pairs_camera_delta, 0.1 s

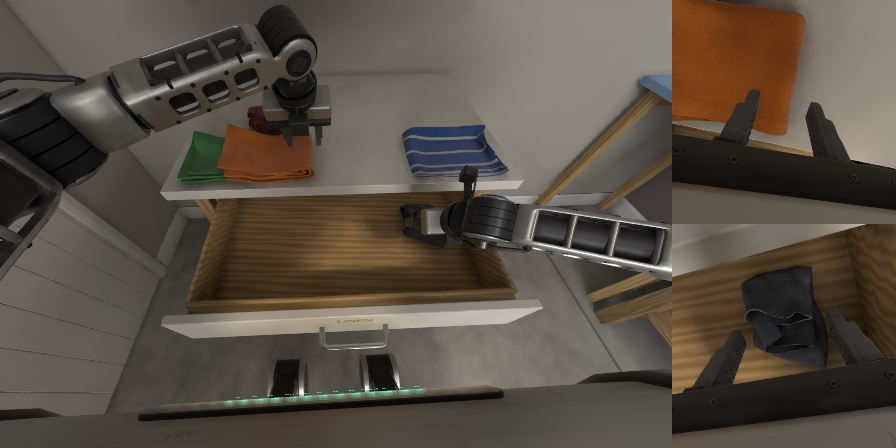R 217 -6 559, -3 0 100, 100 -4 3, 86. L -68 -180 508, -3 23 97, 100 -6 4, 50. Base. Head -3 54. Camera 1187, 0 -58 -81

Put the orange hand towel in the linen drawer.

R: position x=+0 y=-2 z=-19 rotation rx=-2.3 ry=+0.0 rz=-0.1 | L: position x=+0 y=+0 z=+0 | base forward=+0 left=+0 turn_left=+0.0 | head pan=-0.1 tilt=+0.0
